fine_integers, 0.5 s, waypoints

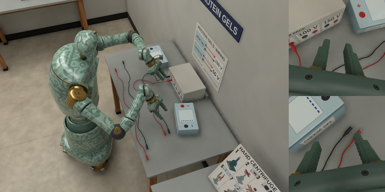R 625 -214 136, 58 -22 -79, -37 -93 -1, 63. L 625 55 193, 63 -25 -74, -37 -93 0, 27. Base. Camera 561 -1222 1495, -3 65 -76, 100 4 -1
62549,-21408,13629,28141,-5436,9769,6259,62521,5456,19329,27596,-5247,10768,2722,0,0,0

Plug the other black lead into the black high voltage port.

55625,-31431,10223,24373,-12506,8055,6259,62518,5436,19336,27604,-5246,10772,2722,-7,17,-4
